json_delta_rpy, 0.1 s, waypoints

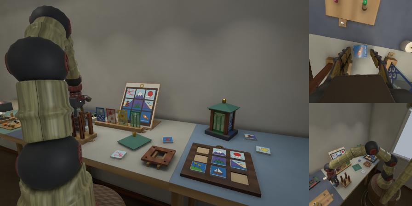R 519 360 857, 1 1 -100, 100 10 1, 66. Base. Camera -219 -323 1210, 93 27 -24, 27 -96 -2

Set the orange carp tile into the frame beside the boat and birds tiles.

{"arm": {"position": {"x": 0.0, "y": 0.0, "z": -10.0}, "rotation": {"roll": 0.1, "pitch": 0.2, "yaw": 0.2}, "grip": 0.32}}
